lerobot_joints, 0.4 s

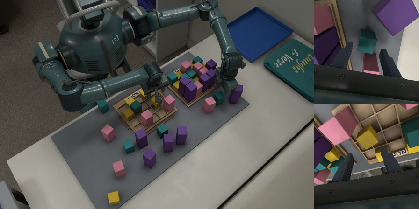R joints 110 -1 -98 90 -59 73 -86, 337 128 113, -16 17 -97, -15 -98 -14, 57. L joints 122 60 -124 88 -74 85 -78, 483 391 97, 0 -1 -100, 98 -19 0, 57. Torso joints 246. Base. Camera 900 -227 1075, -45 29 -85, 53 85 1
{"right_j1.pos": 110.5, "right_j2.pos": -0.9, "right_j3.pos": -97.6, "right_j4.pos": 89.8, "right_j5.pos": -59.3, "right_j6.pos": 73.4, "right_j7.pos": -86.0, "right_grip.pos": 52, "left_j1.pos": 122.3, "left_j2.pos": 60.1, "left_j3.pos": -123.8, "left_j4.pos": 87.9, "left_j5.pos": -74.0, "left_j6.pos": 85.3, "left_j7.pos": -78.2, "left_grip.pos": 52, "t1.pos": 246.4, "forward.pos": 0.0, "left.pos": 0.0, "turn_left.pos": 0.0}

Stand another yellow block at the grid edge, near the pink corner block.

{"right_j1.pos": 111.6, "right_j2.pos": -4.8, "right_j3.pos": -97.9, "right_j4.pos": 88.2, "right_j5.pos": -63.8, "right_j6.pos": 78.1, "right_j7.pos": -97.9, "right_grip.pos": 52, "left_j1.pos": 122.3, "left_j2.pos": 60.1, "left_j3.pos": -123.8, "left_j4.pos": 87.9, "left_j5.pos": -74.0, "left_j6.pos": 85.3, "left_j7.pos": -78.2, "left_grip.pos": 52, "t1.pos": 246.4, "forward.pos": -0.2, "left.pos": 0.0, "turn_left.pos": 0.0}
